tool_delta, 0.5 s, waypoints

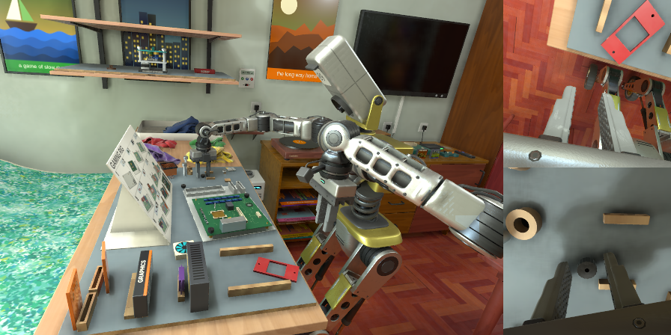R -183 531 1225, 0 100 0, 88 0 47, 36. L 197 352 583, 0 100 0, -29 0 96, 26. Base. Camera 558, 3 36 93, 100 -8 0

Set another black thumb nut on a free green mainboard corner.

R500500499500500500464 L500500500500500500499 B500500500
